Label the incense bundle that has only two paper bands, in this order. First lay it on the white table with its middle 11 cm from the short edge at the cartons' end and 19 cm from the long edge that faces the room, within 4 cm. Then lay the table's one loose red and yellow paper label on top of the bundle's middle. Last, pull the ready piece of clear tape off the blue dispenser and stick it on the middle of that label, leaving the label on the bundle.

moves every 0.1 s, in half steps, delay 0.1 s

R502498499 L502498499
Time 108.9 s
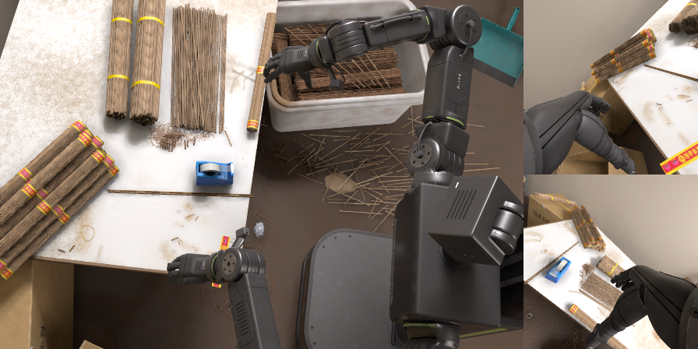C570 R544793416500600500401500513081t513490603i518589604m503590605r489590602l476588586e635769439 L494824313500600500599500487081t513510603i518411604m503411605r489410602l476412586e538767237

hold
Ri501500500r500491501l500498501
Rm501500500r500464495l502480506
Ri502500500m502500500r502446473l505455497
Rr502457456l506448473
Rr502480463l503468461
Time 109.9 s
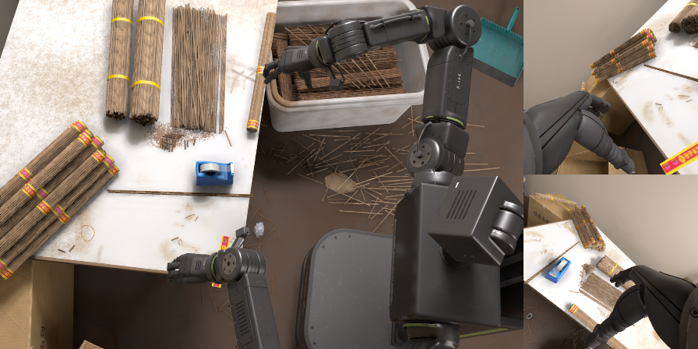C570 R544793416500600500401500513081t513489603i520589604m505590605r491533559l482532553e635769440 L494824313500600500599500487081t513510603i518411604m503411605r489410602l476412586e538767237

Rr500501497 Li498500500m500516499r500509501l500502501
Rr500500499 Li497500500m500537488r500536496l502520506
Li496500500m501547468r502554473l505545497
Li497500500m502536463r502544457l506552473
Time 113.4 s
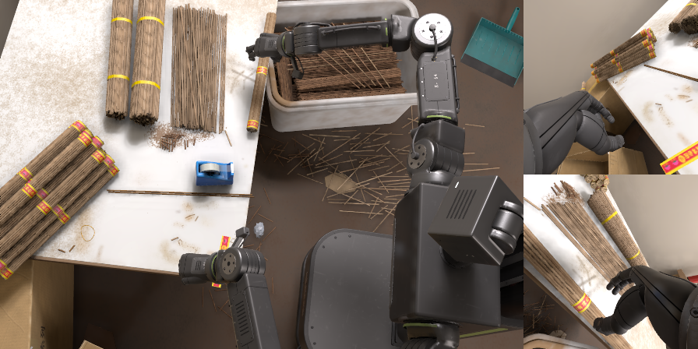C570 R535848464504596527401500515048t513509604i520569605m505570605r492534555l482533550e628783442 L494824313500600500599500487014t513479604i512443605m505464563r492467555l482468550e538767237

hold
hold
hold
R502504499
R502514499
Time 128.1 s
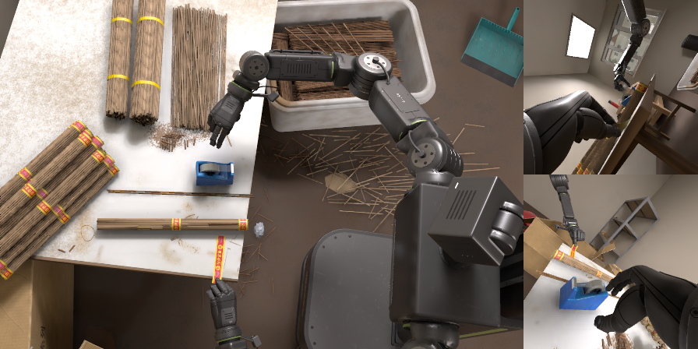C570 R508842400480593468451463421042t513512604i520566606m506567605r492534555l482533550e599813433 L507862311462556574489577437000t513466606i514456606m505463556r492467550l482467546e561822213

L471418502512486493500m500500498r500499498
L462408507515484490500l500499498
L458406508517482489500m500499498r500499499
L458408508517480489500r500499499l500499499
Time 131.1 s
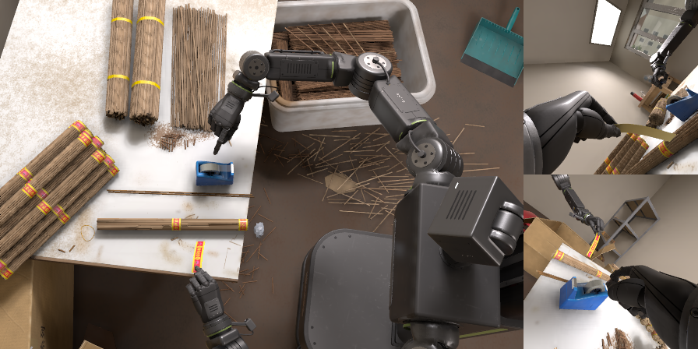C570 R508842400480593468451463421000t528568578i525593601m505534554r492530552l482531547e599813433 L495834313454549574508586449000t512466606i514456606m505462553r491464547l481465543e561818211

Rl500500499 L486498514
Rt499500500 L468500533500498500500
R500498497 L451500551
R494498487 L437502565502498499500
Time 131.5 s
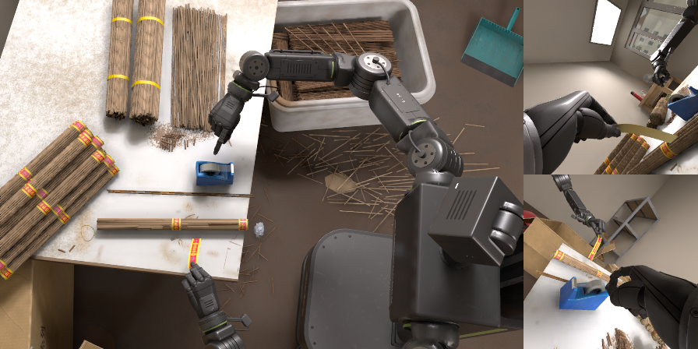C570 R508842400480593468451463421000t528566579i525593602m505534554r492531550l481531546e599813433 L492835316454549574508586449000t512466606i514456606m505462553r491464547l481465543e558819214

R483498472502500499500 L433506570502498499500
R471496454503498498500 L441516564502496499500
R461494437 L457530552
R455494426504496499500 L473546534
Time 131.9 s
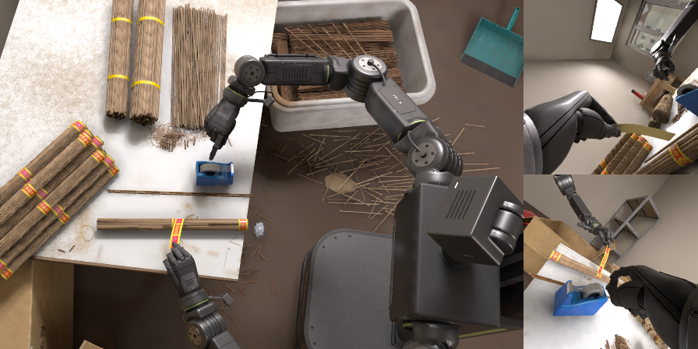C570 R504842395481593469451464420000t527566579i525593602m505534554r492531550l481531546e596814432 L481836328454548574510586450000t512466606i514456606m505462553r491464547l481465543e549820227

R452494423504496499500 L489558519
R453500425504496499500 L498560507
R456508428504498499500 L501556502
R460518433504498499500 L503548500
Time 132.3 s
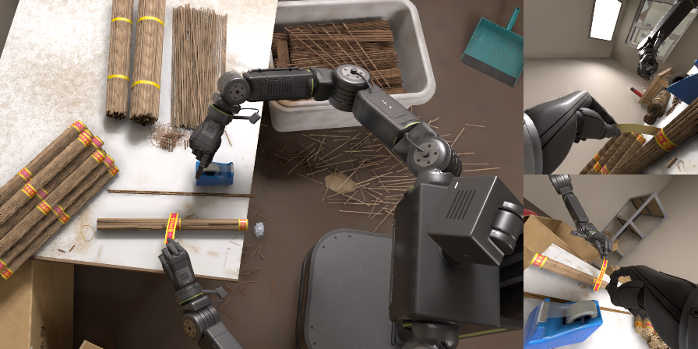C570 R496842382483594471453466418000t527566579i525593602m505534554r492531550l481531546e586816426 L478846332453548574510586450000t512466606i514456606m505462553r491464547l481465543e548824235

R461524437 L502540503
R463526440502498499500 L502532506
R465528443502498499500 L502528506
R471522454 L501520504
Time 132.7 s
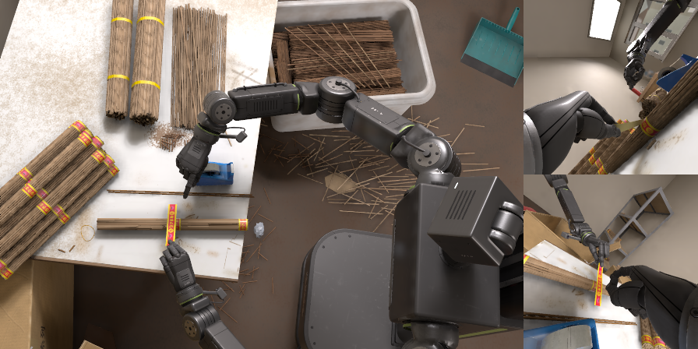C570 R489846372485595472454468417000t527566579i525593602m505534554r492531550l481531546e577818418 L478853332453548574510586450000t512466606i514456606m505462553r491464547l481465543e549827238

R481516466503500500500 L500514503
R490508480 L501506502
hold
hold
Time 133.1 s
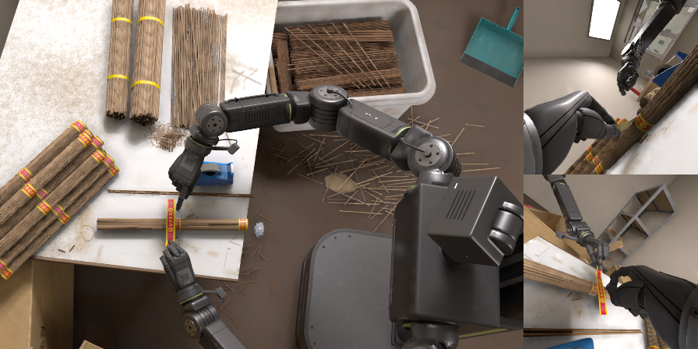C570 R485849366485595473454469417000t527566579i525593602m505534554r492531550l481531546e573819413 L478856333453548574510586450000t512466606i514456606m505462553r491464547l481465543e549829240

hold
R498504494
R493512488
R484522477
R478532472e474504467
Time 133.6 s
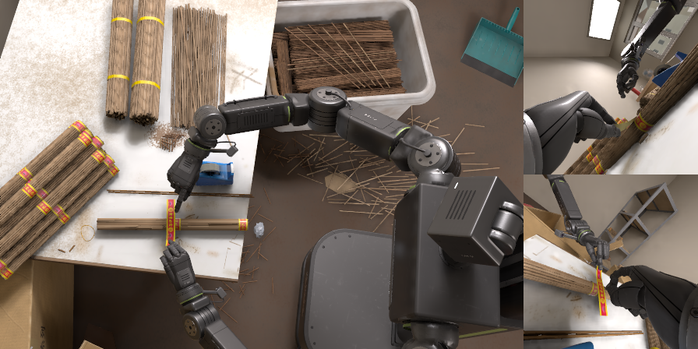C570 R484851365485595473454469417000t527566579i525593602m505534554r492531550l481531546e572819412 L478856333453548574510586450000t512466606i514456606m505462553r491464547l481465543e549829240

R479536473
R484536480
R492532486
R497530492
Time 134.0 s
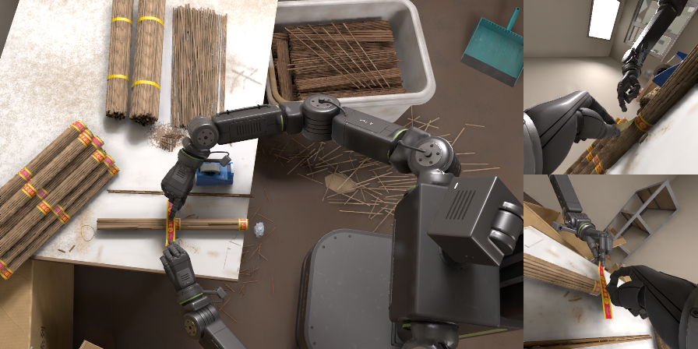C570 R480857361485595473454469417000t527566579i525593602m505534554r492531550l481531546e568821407 L478856333453548574510586450000t512466606i514456606m505462553r491464547l481465543e549829240

R500524497
R503520500
R503512500
R503508500
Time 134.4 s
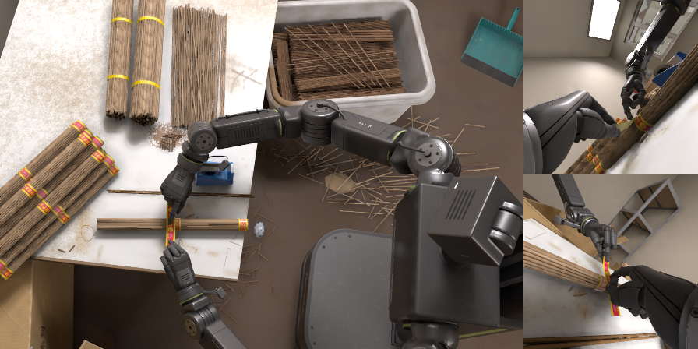C570 R480861360485595473454469417000t527566579i525593602m505534554r492531550l481531546e568822405 L478856333453548574510586450000t512466606i514456606m505462553r491464547l481465543e549829240

hold
hold
Ri499499501
hold
Ri499498501
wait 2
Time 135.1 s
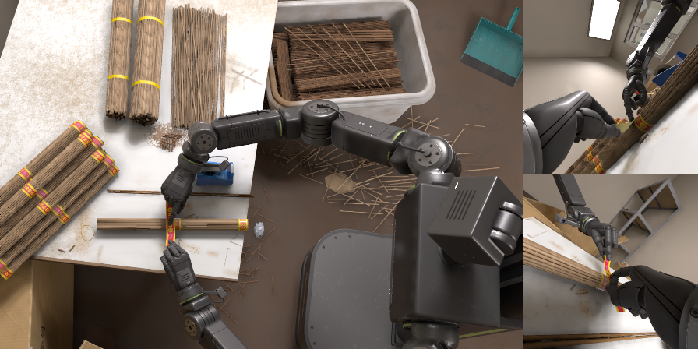C570 R480862360485595473454469417000t527566579i524593602m505534554r492531550l481531546e568823404 L478856333453548574510586450000t512466606i514456606m505462553r491464547l481465543e549829240

Ri499497501
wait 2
R500500500
Ri500497501
Lt502484494i503516493m500500501r500500501l500500501
Lt501497498i501503498m500501505r501502503
Lt500509499i499491500m500499506r501501505l501503505
Ri499496501 Lt501512499i499488500m500501508r500501507l501502504
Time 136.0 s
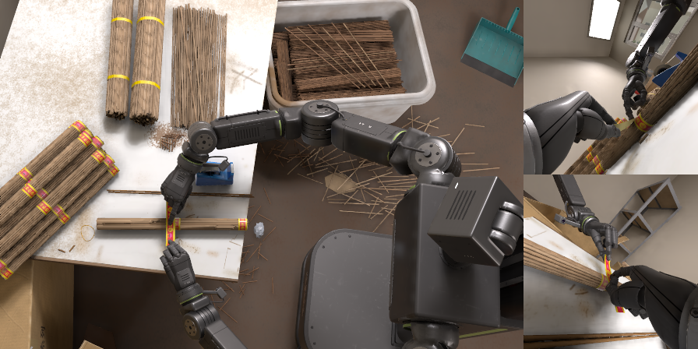C570 R480862360485595473454469417000t527566579i525593602m505534554r492531550l481531546e568823404 L478856333453548574510586450000t512466606i514455606m505463554r491465548l481465543e549829240

Lt500513499i498487500
Lt500507500i499493500r500501504l500500501
Lt500502500i500498500m500500501r500500502l500500501
Lr500500501l500500501
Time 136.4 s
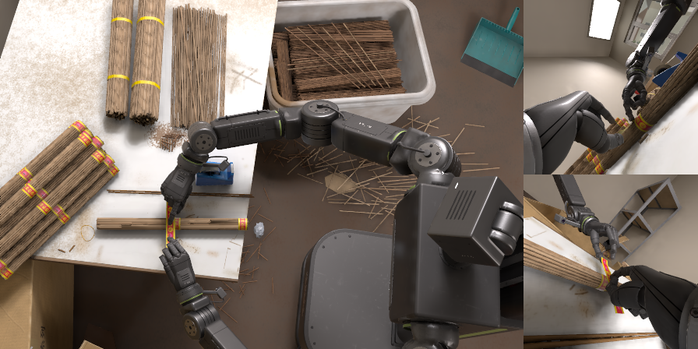C570 R480862360485595473454469417000t527566579i524592602m505534554r492531550l481531546e568823404 L478856333453548574510586450012t513478604i513443605m505464562r492466555l482467547e549829240

L500500497l500500501
L501500494l500500501
L502498486l500500501
Ri499497502 L502498480
L503494478l501500501
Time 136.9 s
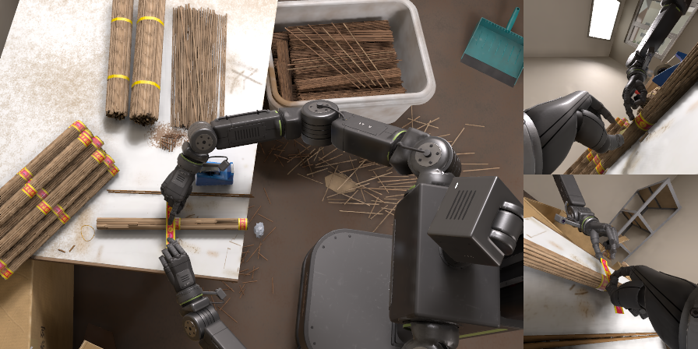C570 R480862360485595473454469417000t527566579i524592602m505534554r492531550l481531546e568823404 L478856332453548574510586450012t513478605i513443606m505464562r492466556l482467549e549829240

R502498499i499496502 L501488479
L502480483
R500496497 L501474489
R502492496 L502468493
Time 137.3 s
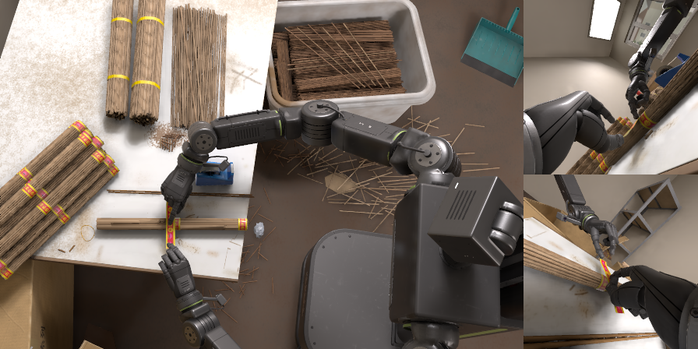C570 R480862360485595473454469417000t527566579i524592602m505534554r492531550l481531546e568823404 L478855328453549574510586450012t513478605i513443606m505464562r492466556l482467550e550827236

R502486496 L502466496
R503476498 L502472499
R502466499i501502499 L502480499
R502466499i501503498 L502488499
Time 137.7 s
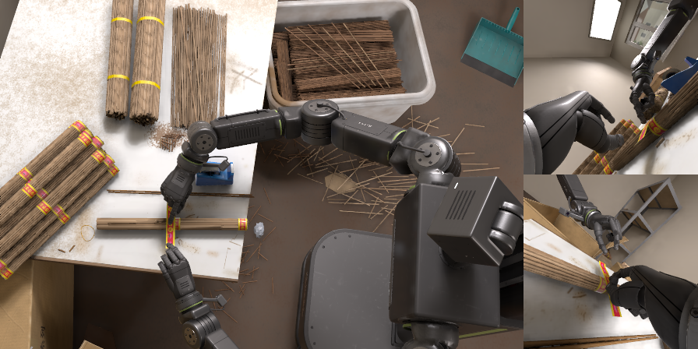C570 R480860360485595473454469417000t527566579i523589604m505534554r492531550l481531546e568822405 L478849327453549574510586450012t513478605i513443606m505464562r492466556l482467550e549825233

R502470499
R502480499
Ri500501500
hold
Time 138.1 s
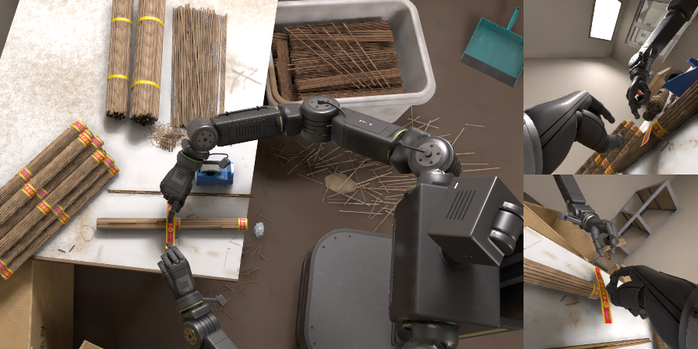C570 R480855359485595473454469417000t527566579i524592602m505534554r492531550l481531546e568820406 L478848327453548574510586450012t513478605i513443606m505464562r492466556l482467550e549825233

hold
hold
hold
R503500500
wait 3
R507490505 L507492499
R512480516 L518484501
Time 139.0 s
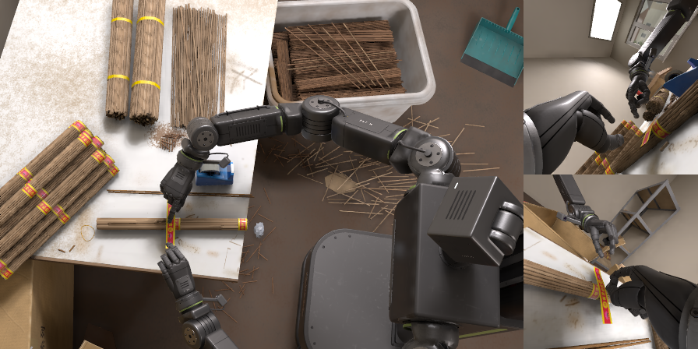C570 R480855359485595473454469417000t527566579i524592602m505534554r492531550l481531546e568820406 L478848327453548574510586450012t513478605i513443606m505464562r492466556l482467550e549825233

R523464533498500501500 L535476508499506498500
R536454548 L550470524496510495500
R548448567497502502500e545482561 L563470547491520489500
R557452582497502502500e559480568 L570476570489526486500
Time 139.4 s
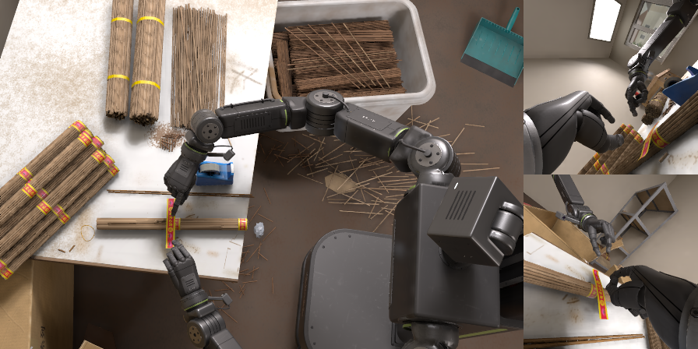C570 R483850364484595473454469417000t527566579i524592602m505534554r492531550l481531546e571819411 L483845329455549575510586449012t513478605i513443606m505464562r492466556l482467550e550824230

R563458593496504501500 L571482584486530483500
R565466596496504501500 L570490592486530483500
R565476596494504502500 L563496593488528484500e453450560
R563488593 L556506591490524487500e459462568
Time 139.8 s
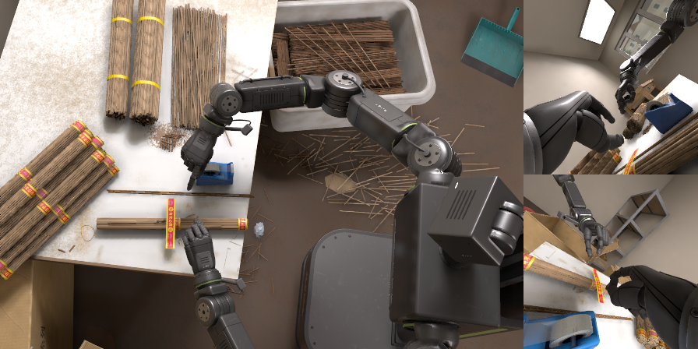C570 R493842379482594471452466419000t527566579i524592602m505534554r492531550l481531546e583816423 L495842343473558576509581441012t513478605i513443606m505464562r492466556l482467550e544817234

R561500587496502501500 L549514591491518489500e468476576
R555504579496502501500 L543518591493516491500
R544504562 L541518587494514492500
R531504542 L537518580495512494500
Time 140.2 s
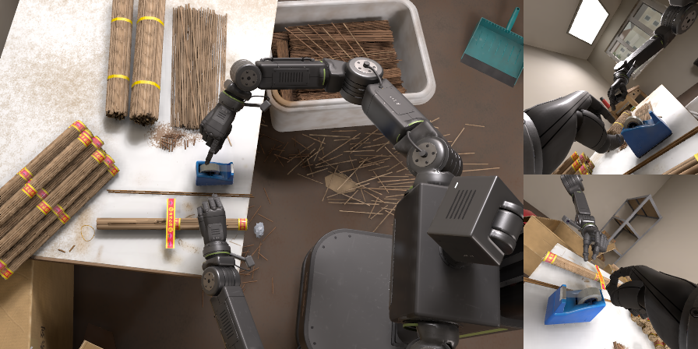C570 R504841395481593469451463421000t527566579i524592602m505534554r492531550l481531546e595814431 L505844359487564576507577436012t513478605i513443606m505464562r492466556l482467550e538812246

R517502522500500500500 L529514563496510495500
L521508542
L512504521499504498500
L506502508
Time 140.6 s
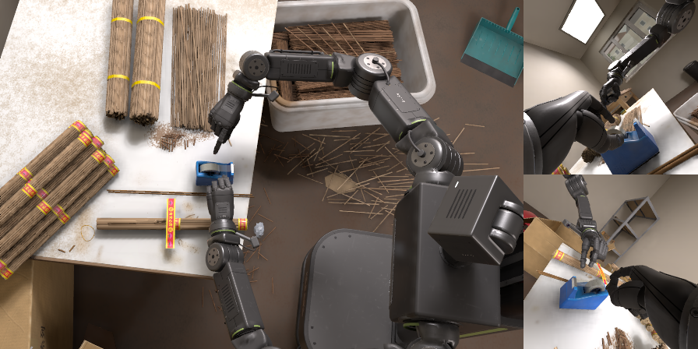C570 R508842401480593468451462421000t527566579i524592602m505534554r492531550l481531546e599813433 L510847371494566575505575434012t513478605i513443606m505464562r492466556l482467550e537811258

hold
hold
hold
R498502494 L500500503
R494506489 L500504510
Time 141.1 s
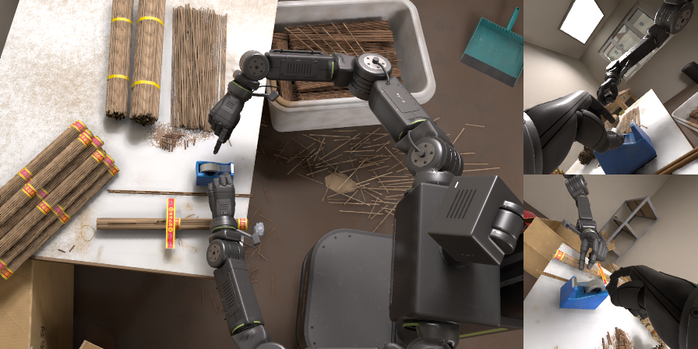C570 R508842401480593468451463421000t527566579i524592602m505534554r492531550l481531546e599813433 L511848372495567574505575434012t513478605i513443606m505464562r492466556l482467550e537811259

R487514480 L499508521
R481520472 L499512528
R479524470 L499512531
R481524472 L499508531
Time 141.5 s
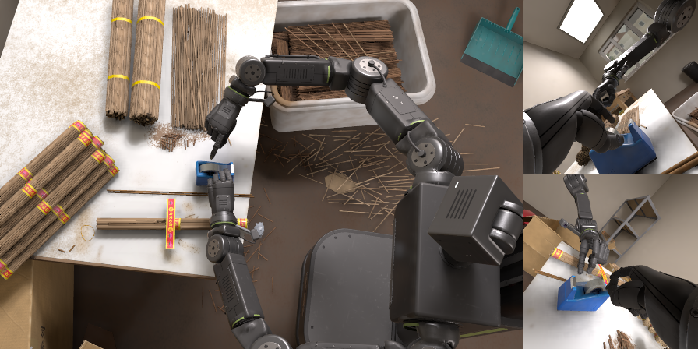C570 R505845397480593468451463421000t527566579i524592602m505534554r492531550l481531546e597815431 L510850376495567574505575434012t513478605i513443606m505464562r492466556l482467550e537812263

R490522480 L499504528
R494520487 L500500526
R502518493 L501498517
R505516496 L500498510
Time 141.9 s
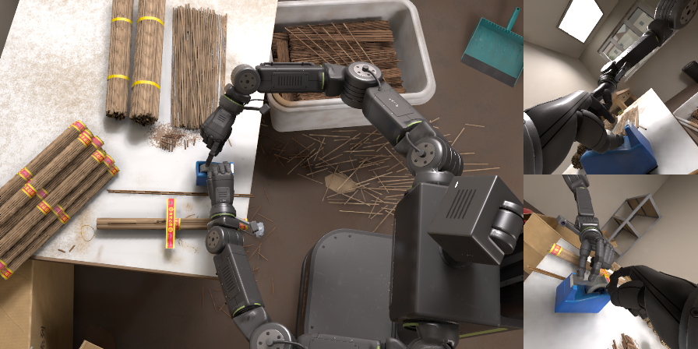C570 R503849394480593468451463421000t527566579i524592602m505534554r492531550l481531546e594818429 L510851381495567574505575434012t513478605i513443606m505464562r492466556l482467550e538813269

R506512498 L501498504
hold
R502504499
hold
